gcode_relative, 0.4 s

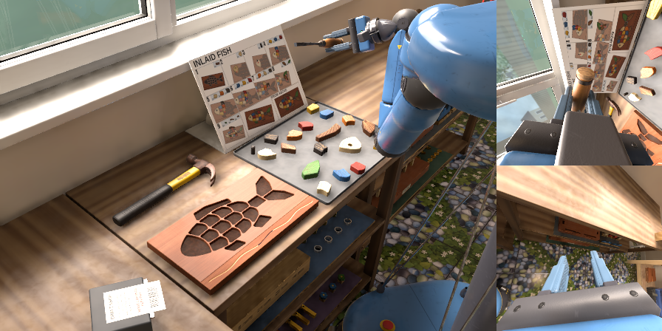R 520 -215 150, 67 0 -75, 65 -49 58, 42. L 538 271 316, 53 74 -42, -53 -9 -84, 26. Base. Camera -764 777 876, 79 -16 -59, -19 -98 1

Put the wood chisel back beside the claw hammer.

T2 G91 G1 X35.8 Y105.9 Z-0.9 A-4.3 B1.8 C-1.4 S0.0
